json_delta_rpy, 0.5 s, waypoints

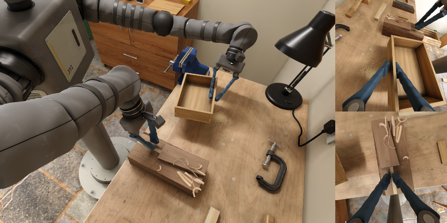R 401 -235 985, 29 -13 -95, -40 -92 0, 8. L 626 -22 1003, -33 -63 -70, -93 35 12, 8. Camera 457 -511 1544, -2 59 -80, 100 7 3

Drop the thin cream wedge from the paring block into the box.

{"right": {"position": {"x": -2.0, "y": -0.2, "z": -6.0}}, "left": {"position": {"x": -24.8, "y": -31.7, "z": 15.2}, "rotation": {"roll": -0.3, "pitch": 0.6, "yaw": -0.1}, "grip": 0.00}}
